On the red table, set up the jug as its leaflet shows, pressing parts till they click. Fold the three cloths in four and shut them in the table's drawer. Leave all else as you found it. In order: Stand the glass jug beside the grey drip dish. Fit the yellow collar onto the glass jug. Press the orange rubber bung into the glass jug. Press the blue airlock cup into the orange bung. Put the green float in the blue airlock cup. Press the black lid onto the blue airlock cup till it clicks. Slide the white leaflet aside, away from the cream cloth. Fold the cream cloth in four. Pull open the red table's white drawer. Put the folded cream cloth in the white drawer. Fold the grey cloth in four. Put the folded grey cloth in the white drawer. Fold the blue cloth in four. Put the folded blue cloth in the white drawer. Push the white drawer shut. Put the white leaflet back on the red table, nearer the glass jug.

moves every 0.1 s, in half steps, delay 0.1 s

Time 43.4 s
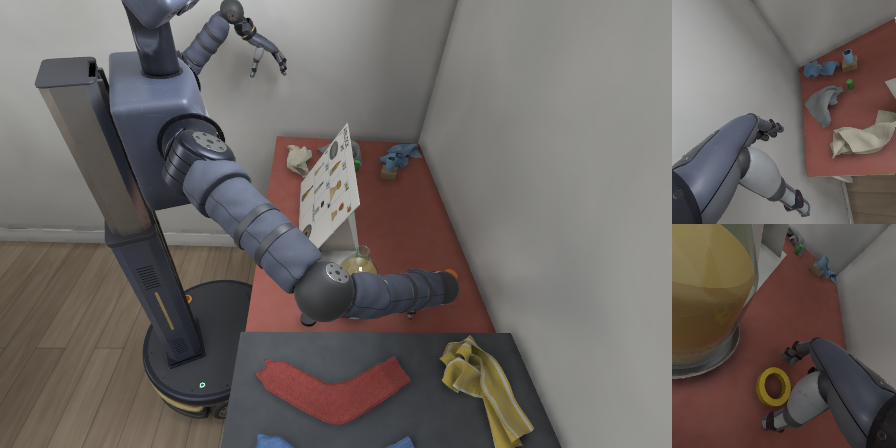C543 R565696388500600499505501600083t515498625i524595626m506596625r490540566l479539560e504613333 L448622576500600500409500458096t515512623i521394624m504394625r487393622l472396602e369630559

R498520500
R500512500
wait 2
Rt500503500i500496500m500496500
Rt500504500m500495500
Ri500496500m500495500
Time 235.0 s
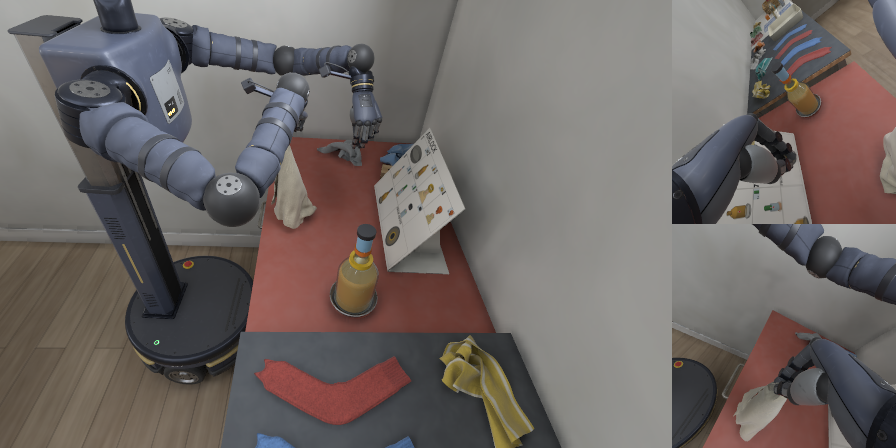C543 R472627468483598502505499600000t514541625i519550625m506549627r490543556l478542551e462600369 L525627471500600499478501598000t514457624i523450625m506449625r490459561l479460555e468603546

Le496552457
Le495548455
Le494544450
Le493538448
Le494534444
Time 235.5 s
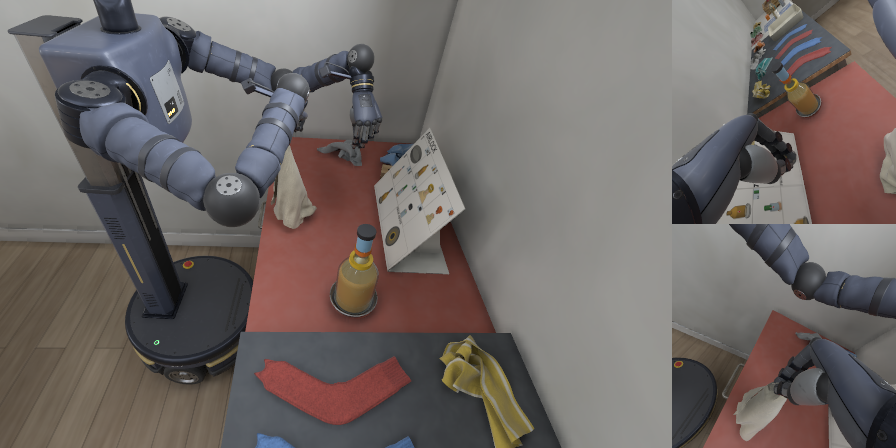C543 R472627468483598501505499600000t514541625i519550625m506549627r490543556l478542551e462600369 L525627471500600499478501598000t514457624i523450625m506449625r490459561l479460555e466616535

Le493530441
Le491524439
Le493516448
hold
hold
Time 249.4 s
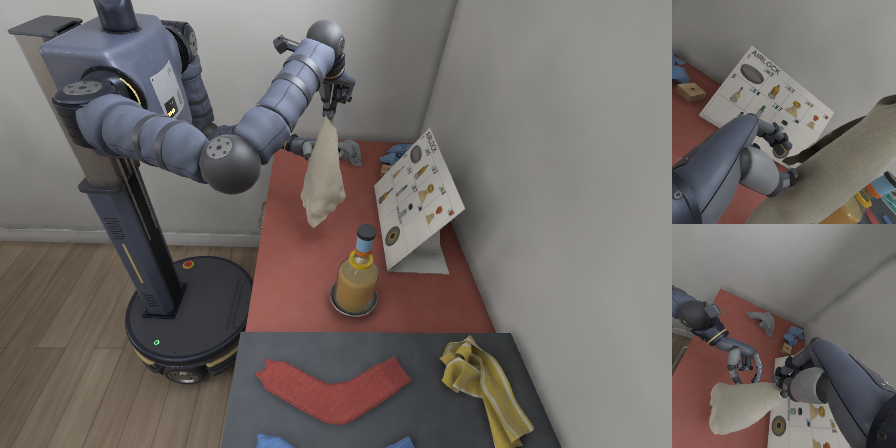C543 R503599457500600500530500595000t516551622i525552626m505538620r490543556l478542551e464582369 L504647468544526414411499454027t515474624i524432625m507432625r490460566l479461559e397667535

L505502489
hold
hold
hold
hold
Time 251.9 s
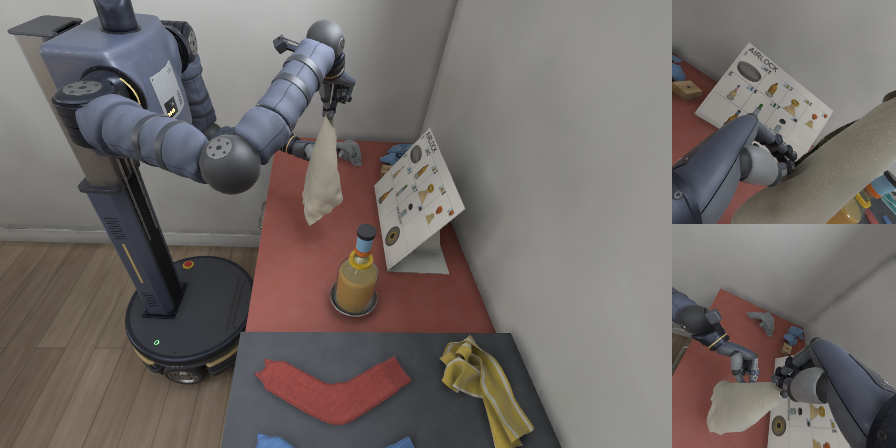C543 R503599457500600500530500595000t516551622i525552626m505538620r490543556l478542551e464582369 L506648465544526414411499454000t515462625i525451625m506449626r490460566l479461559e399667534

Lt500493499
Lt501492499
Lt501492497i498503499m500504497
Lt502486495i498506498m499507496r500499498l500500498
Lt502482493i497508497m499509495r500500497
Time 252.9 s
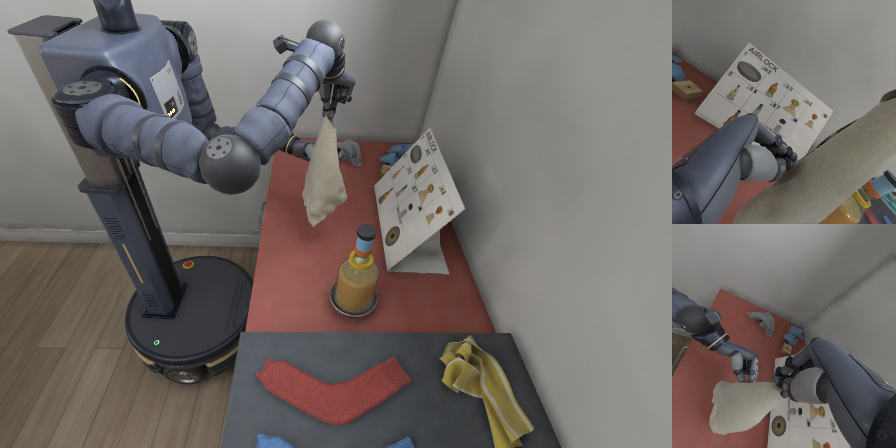C543 R503599457500600500530500595000t516551622i525552626m505538620r490543556l478542551e464582369 L506648465544526414411499454000t515457624i524453624m506452626r490460561l479461555e399667534

Lr500500497l500500498
Lr500499497l500500498
Ll500499498
hold
Lr499499499l500499499
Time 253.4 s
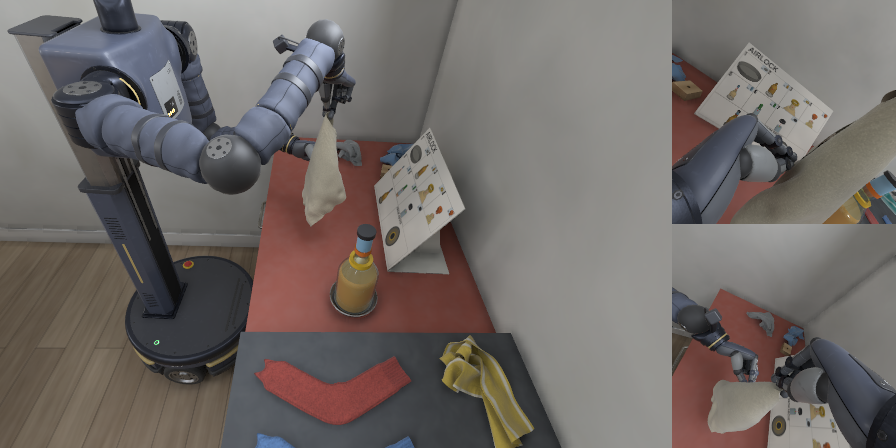C543 R503599457500600500530500595000t516551622i525552626m505538620r490543556l478542551e464582369 L506648465544526414411499454000t515457624i524453624m506452626r491459557l479459552e399667534

Lr499499499l500499499
Lr499499499
Lr500498499
hold
hold
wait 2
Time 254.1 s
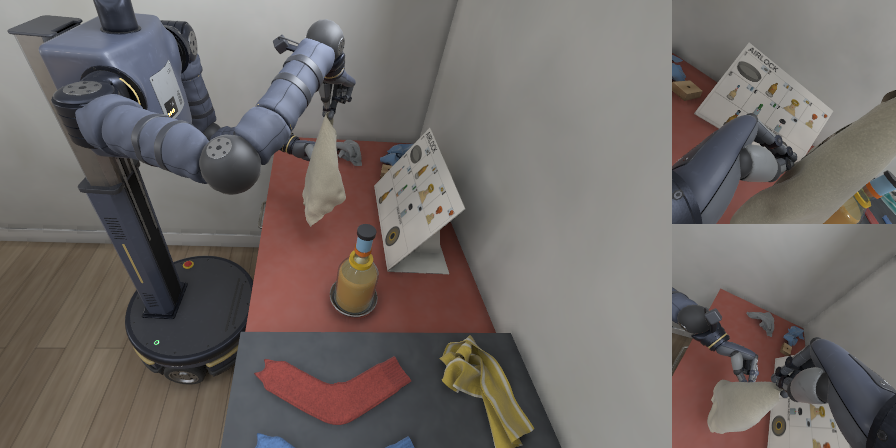C543 R503599457500600500530500595000t516551622i525552626m505538620r490543556l478542551e464582369 L506647465544526414411499454000t515457624i524453624m506452626r490457556l478458551e399667534

hold
hold
hold
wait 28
R501502496502504501500 L500498506505502497500
R502506492506508500500 L502494515509506497500
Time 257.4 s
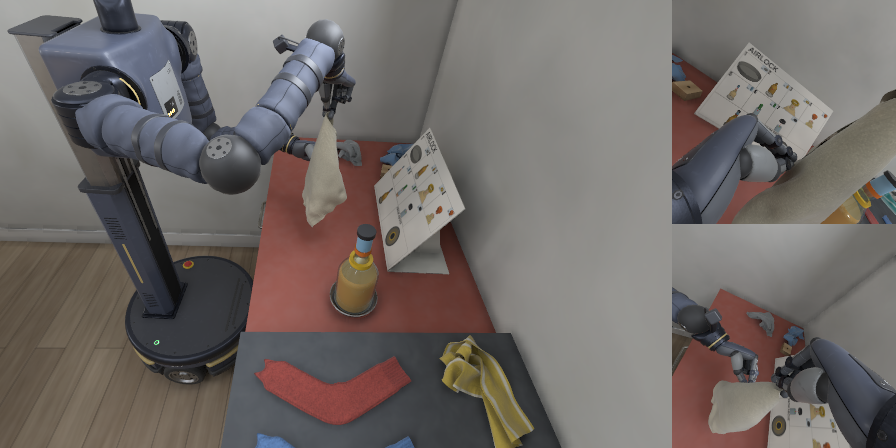C543 R503599457500600500530500595000t516551622i525552626m505538620r490543556l478542551e464582369 L506648465544526414411500454000t515457624i524453624m506452626r490457556l478458551e399667534

R505508491507510498500 L505492518514506496500
R505508489507510498500 L505490518514506496500
R505510489506512500500 L504490520514506496500
R505512489508512500500 L504488520516508496500
R507512490509512499500 L504490520518508497500
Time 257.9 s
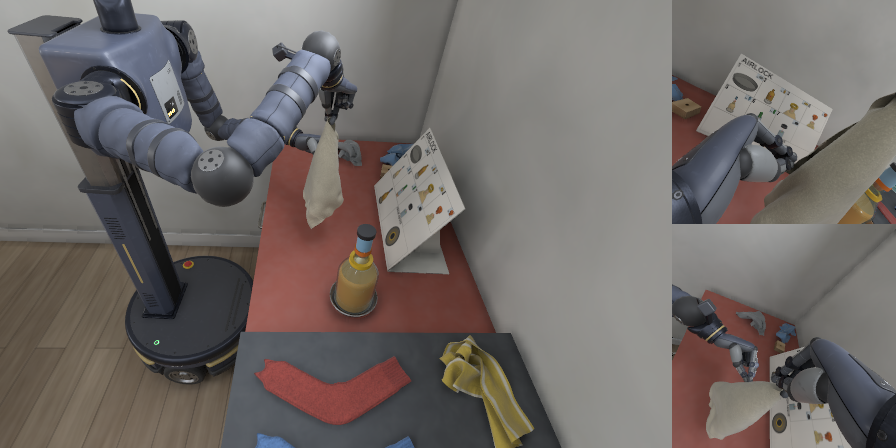C543 R504602455501600506540494592000t516551622i525552626m505538620r490543556l478542551e461585365 L507646470541535416409509460000t515457624i524453624m506452626r490457556l478458551e404664544

R507512490509514499500 L506488521518508495500
R507514492509514499500 L504486520518508495500t501500500i499496501m500497500r500501502l501501502
R507516490509516499500 L504486520518508495500t501500500r500502505l501502504
R507516492509516499500 L506484521518508495500t500499500i500497501r500502507l501502506
R507516492509516499500 L506484521519510493500t501496499i500499500m500501499r500501506
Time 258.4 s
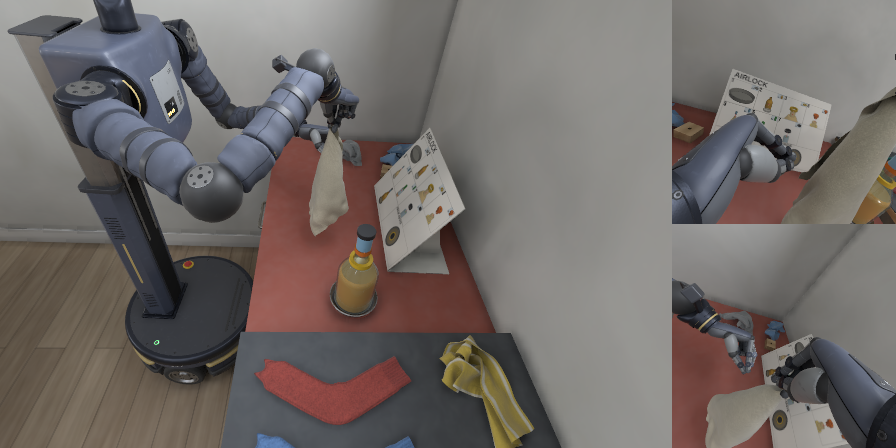C543 R507606452504599514552486584000t516551622i525552626m505538620r490543556l478542551e458589360 L508643476536548420407519469000t514458625i523452625m506450626r490459559l479460554e411657556

R507518492511516499500 L505484518521510494500t501497499m500501499
R507518492511516499500 L505484518520508496500l500500501
R508518494511516497500t505533477 L507482519520508496500i501498500l500500501
R507516496509514497500 L505484516519510493500t500497499
R505510497504510499500 L503490511512506495500
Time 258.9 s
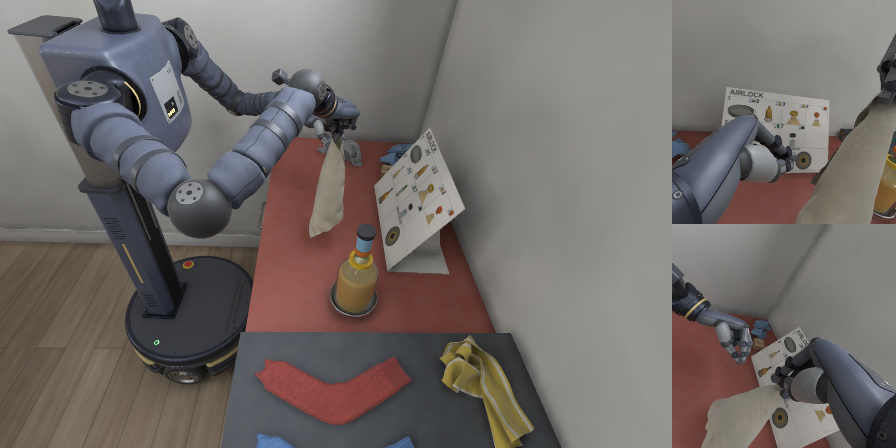C543 R509610451509597523563477574000t516553621i526552626m505537619r490543556l478542551e454594355 L510639481533560427406528481000t514458625i523452625m506450625r490459564l479460558e419649566

L501496504504502499500t500498499
hold
hold
hold
hold
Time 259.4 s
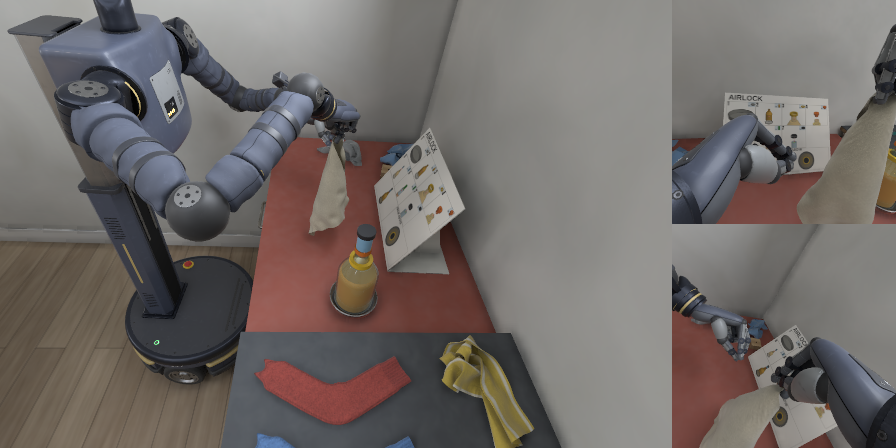C543 R509611451509597524565476572000t516553621i526552626m505537619r490543556l478542551e453595354 L510638482532563429406530484000t514458624i524452625m506450625r490459564l479460558e421646569

hold
Lm499500500
hold
Lt500498499
Ll500500499
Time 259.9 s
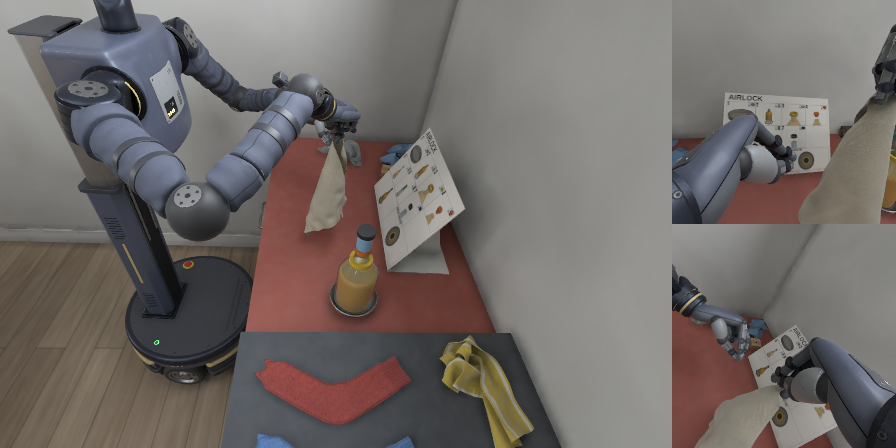C543 R509611451509597523565476572000t516553621i526552626m505537619r490543556l478542551e453595354 L510638482532563429406530484000t514458624i524452625m505449625r490459564l479460558e421646569

Lr500500499
Lt500497499m500501500
Li501497500r500500499l500500499
Lr500500499
Lr500500499
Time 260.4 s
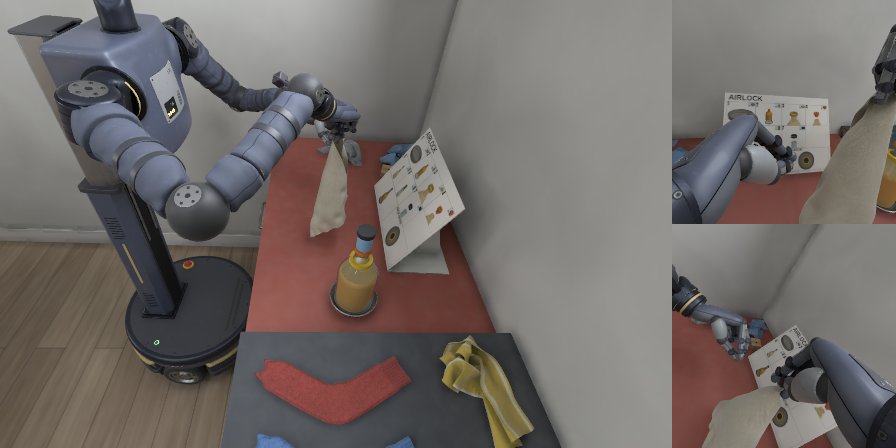C543 R509611451509597523565476572000t516553621i526552626m505537619r490543556l478542551e453595354 L510638482532563429406530484000t514458624i524452625m505450625r490459563l478460557e421646569

hold
hold
hold
hold
Lt500498499
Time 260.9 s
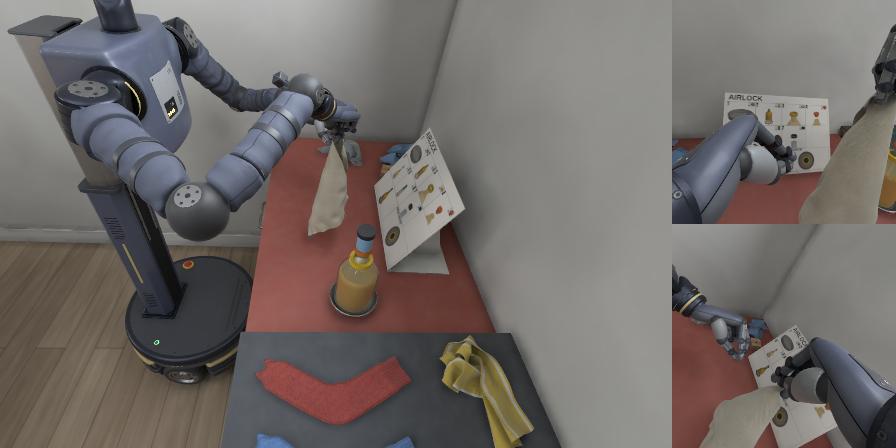C543 R509611451509597523565476572000t516553621i526552626m505537619r490543556l478542551e453595354 L510638482532563429406530484000t514458624i524452625m505450625r490459562l478460557e421646569

hold
hold
Lt500497498
Lr500500499l501500499
hold
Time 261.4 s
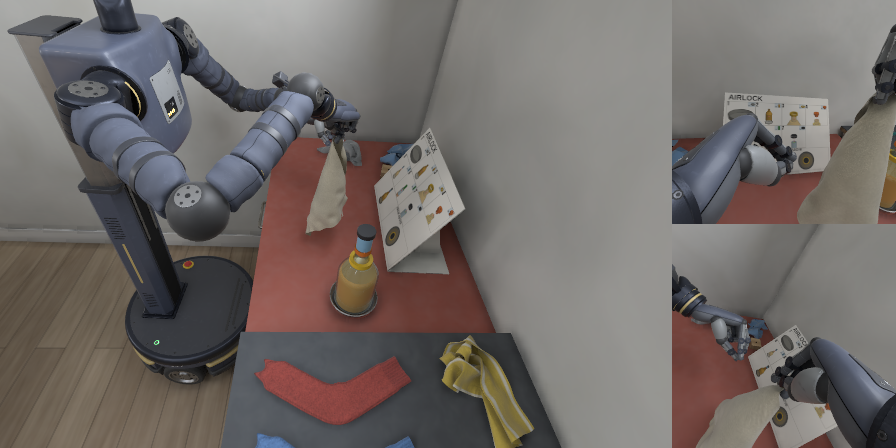C543 R509611451509597523565476572000t516553621i526552626m505537619r490543556l478542551e453595354 L510638482532563429406530484000t514458623i524452625m505450625r490459562l478460556e421646569

hold
Lt500496499l500499499
Lr500499499
hold
hold
Lt500497499
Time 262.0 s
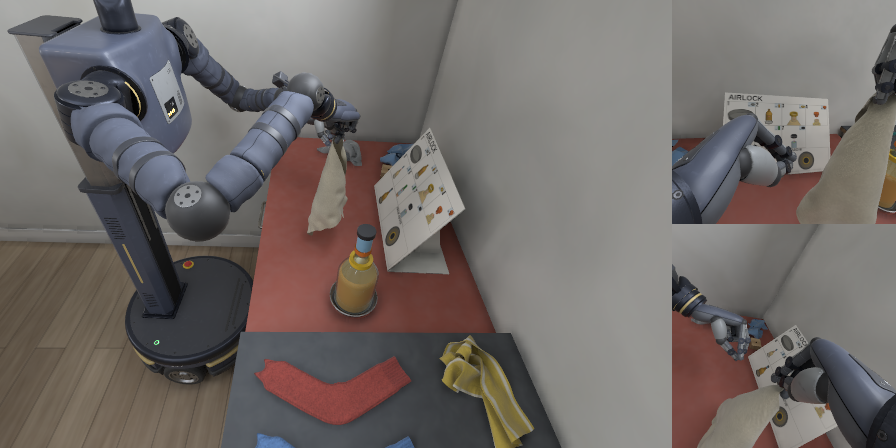C543 R509611451509597523565476572000t516553621i526552626m505537619r490543556l478542551e453595354 L510638482532563429406530484000t514458623i524452625m505450625r490458561l479460555e421646569

hold
hold
hold
Lt499506502i505484504m500494502r500501502
Lt498526504i505465505m501479505r500505518l503505508
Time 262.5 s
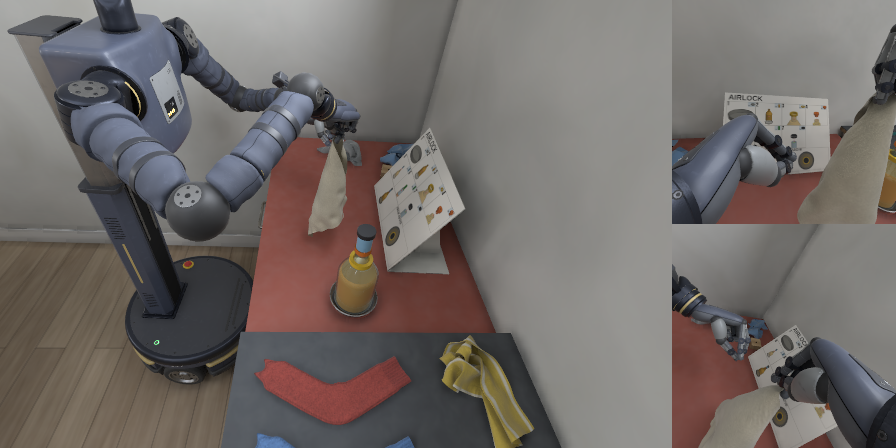C543 R509611451509597523565476572000t516553621i526552626m505537619r490543556l478542551e453595354 L510638482532563429406530484000t514459623i524452625m505450625r490458561l479460555e421646569

Lt499537503i500452501m500459504r497485550l502500533
Lt501542498i496458495m498452498r495448557l497473551
Lt502531496i495474495r496437539l488438539
Lt501520496i497487496r500454511l492441514
Lt501509498i498494498m500495498r502478499l498463494
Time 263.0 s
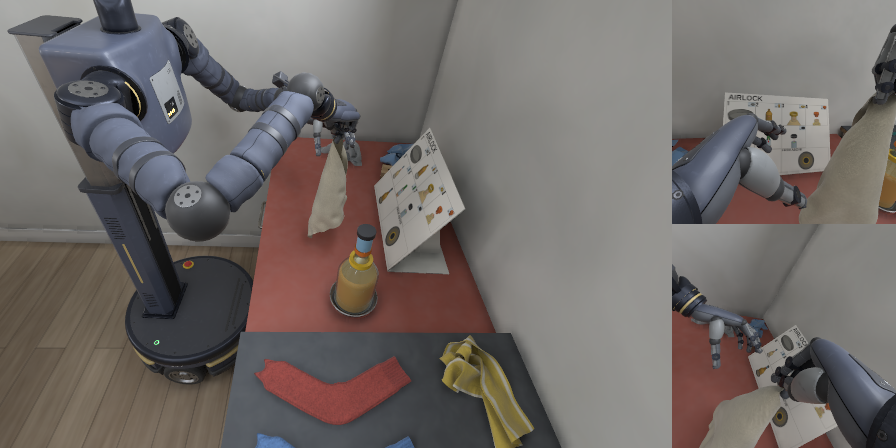C543 R509611451509597523565476572000t516553621i526552626m505537619r490543556l478542551e453595354 L510638482532563429406530484096t514508624i523398625m504396627r486408624l472419611e421646569

Lr501490498l501487494
R500500500500498500500 Lt501490502i499505501m500505500r500503499l501509503
R500498500500494500500 L498502501498498501500t500488502i499511501m500511500r500510499l500510504
R502496501498490499500 L497504503494496500500t501486501i499513501m500511500r500511499
R504494501496488499500 L497504503492494500500t500489500i500510500m500511500r500511500l500508501e487510496
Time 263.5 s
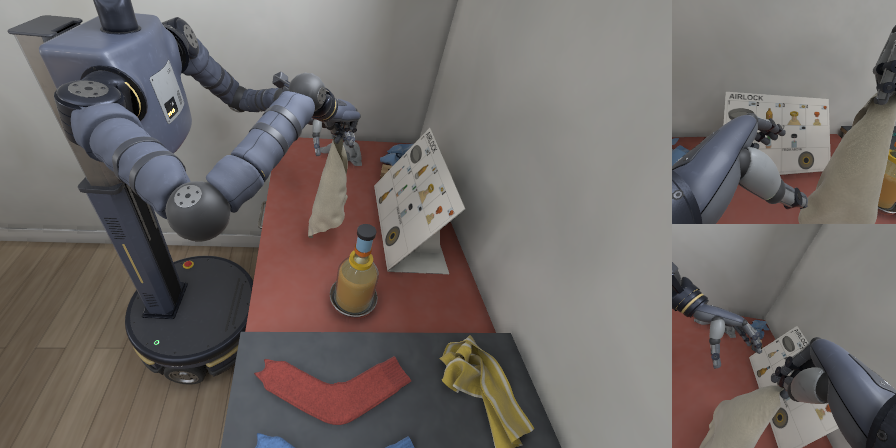C543 R509611451509597524563476574000t516553621i526552626m505537619r490543556l478542551e453595354 L509638483532562428406529483085t515503625i521404626m504402626r488403622l472409608e420646568

R504492501496486499500 L497504503491492501500t500490500i500510500m500512500r500512500l500515501
R504492501496486501500 L494506505491492503500t500488500i500510500m500512500r500513500l500514501
R504492501496484501500 L494506505489492503500t500489500i500509500m500512500r500512500l500505500
R503492503496482499500 L495506503489492501500t500490500i500511500m500512500r500510500l500502500
R503492503494480498500 L495508503489492501500t500501500i500500499m500501500r500504500l500498500
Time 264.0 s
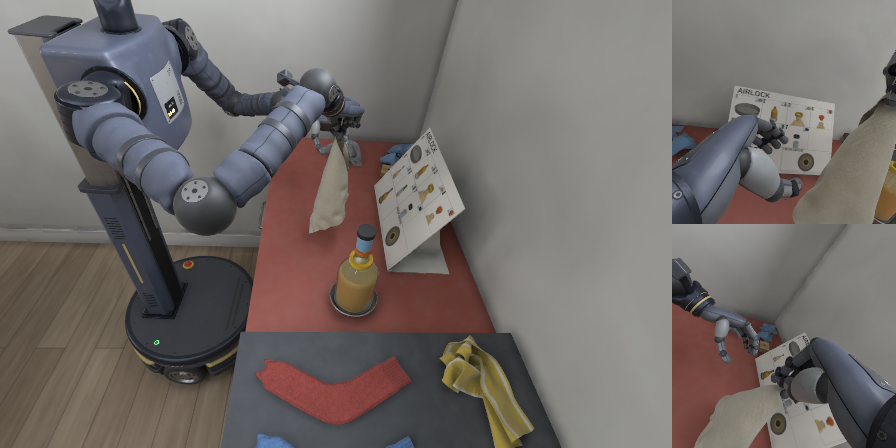C543 R510609451506598521552479583000t516553621i526552626m505537619r490543556l478542551e455594357 L509639484537555425407526474050t515485625i521420626m504420626r488422622l472423609e415650566

R506492502494480500500 L494508505487490502500t500496499i500503499m500502499r500503500l500502500
R506490502494480500500 L494508505487490502500t500497500i500504500m500504500r500502500
R506490502494480500500e515486519 L494508505487490502500t500495500i500505500
R506490502494478498500e512486516 L494508505487490502500t500499500i500501500m501500500
R503490503494478498500 L493508504487490502500t501492499i500503499m500501499
